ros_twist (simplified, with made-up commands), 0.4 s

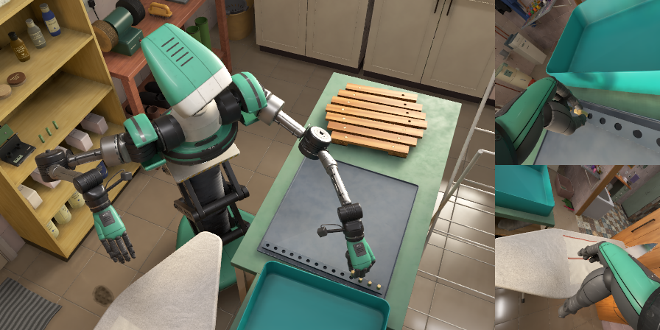R 346 -398 271, 0 0 -100, 100 0 0, 96, tips 15 -12 123, 21 106 124, 4 106 125, -12 107 122, -28 104 102. L 712 208 58, 0 -1 -100, -98 19 0, 1, tips 15 -34 124, 16 -57 126, 6 -44 71, -9 -40 63, -21 -39 57. Base. Camera 1164 -355 1449, -57 27 -77, 49 87 -6

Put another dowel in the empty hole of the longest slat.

right_twist: {linear: {x: 0.000, y: 0.000, z: 0.000}, angular: {x: 0.00, y: 0.00, z: 0.00}}
right_gripper: {position: 0.096}
right_thumb: {thumb_x: 0.000, thumb_y: 0.000, thumb_z: 0.000}
right_index: {index_x: 0.000, index_y: 0.000, index_z: 0.000}
right_middle: {middle_x: 0.000, middle_y: 0.000, middle_z: 0.000}
right_ring: {ring_x: 0.000, ring_y: 0.000, ring_z: 0.000}
right_little: {little_x: 0.000, little_y: 0.000, little_z: 0.000}
left_twist: {linear: {x: 0.000, y: -0.001, z: 0.057}, angular: {x: 0.00, y: 0.00, z: 0.00}}
left_gripper: {position: 0.000}
left_thumb: {thumb_x: 0.000, thumb_y: 0.000, thumb_z: 0.000}
left_index: {index_x: 0.000, index_y: 0.000, index_z: 0.000}
left_middle: {middle_x: 0.000, middle_y: 0.000, middle_z: -0.003}
left_ring: {ring_x: 0.000, ring_y: 0.000, ring_z: 0.000}
left_little: {little_x: -0.001, little_y: 0.000, little_z: -0.003}
cmd_vel: {linear: {x: 0.000, y: 0.000}, angular: {z: 0.000}}
